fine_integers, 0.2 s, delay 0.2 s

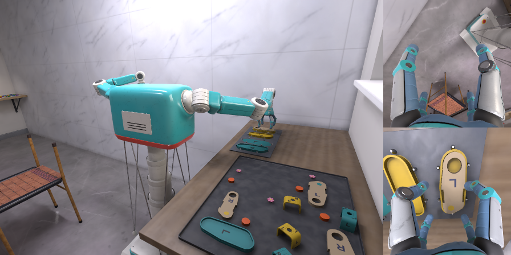R 546 -511 58, 0 0 -100, 65 -76 0, 90, tips 0 -52 123, 50 0 123, 0 51 123, -51 0 123. L 341 377 187, 0 0 -100, 0 -100 0, 126, tips 0 73 123, 73 0 123, 0 -73 123, -73 0 123. Base. Camera -805 -718 509, 81 48 -33, 49 -87 -5
54602,-51078,5802,29437,10847,-9,8956,0,-5172,12321,5006,0,12339,0,5124,12333,-5110,0,12323,34102,37671,18681,31410,1,-35,12610,0,7273,12312,7280,0,12308,0,-7279,12308,-7278,0,12309,0,0,0

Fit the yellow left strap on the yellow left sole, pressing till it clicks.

44273,-53571,7099,30221,8550,68,9078,0,-5220,12314,5224,0,12320,0,5215,12323,-5200,0,12312,34071,37640,18705,31412,-1,-10,12610,0,7273,12311,7281,0,12308,0,-7281,12308,-7279,0,12308,16,-4,6
